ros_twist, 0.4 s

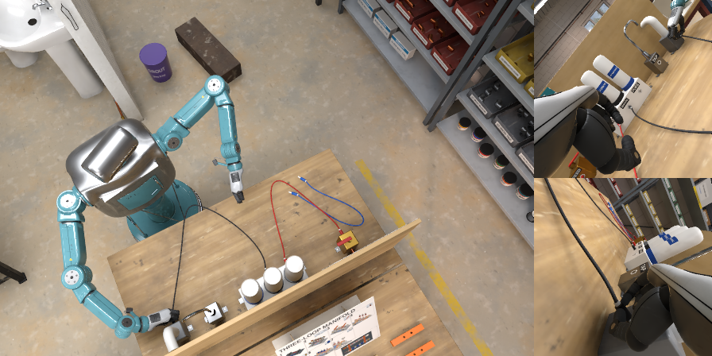R 700 -196 47, 31 19 -93, 17 95 26, 2, tips 18 34 106, 18 58 108, 7 44 66. L 478 339 179, 36 -5 -93, -81 47 -34, 14, tips 18 -27 106, 17 -67 108, 6 -43 74. Base. Camera 1064 106 1897, -32 21 -93, 61 79 -3

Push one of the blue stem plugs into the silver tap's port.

right_twist: {linear: {x: 0.017, y: -0.006, z: 0.004}, angular: {x: -0.03, y: -0.29, z: 0.17}}
right_gripper: {position: 0.000}
right_thumb: {thumb_x: 0.000, thumb_y: 0.005, thumb_z: -0.003}
right_index: {index_x: 0.000, index_y: -0.003, index_z: -0.006}
right_middle: {middle_x: 0.000, middle_y: 0.003, middle_z: -0.009}
left_twist: {linear: {x: 0.000, y: 0.000, z: 0.000}, angular: {x: 0.00, y: 0.00, z: 0.00}}
left_gripper: {position: 0.014}
left_thumb: {thumb_x: 0.000, thumb_y: 0.000, thumb_z: 0.000}
left_index: {index_x: 0.000, index_y: 0.000, index_z: 0.000}
left_middle: {middle_x: 0.000, middle_y: 0.000, middle_z: 0.000}
cmd_vel: {linear: {x: 0.000, y: 0.000}, angular: {z: 0.000}}
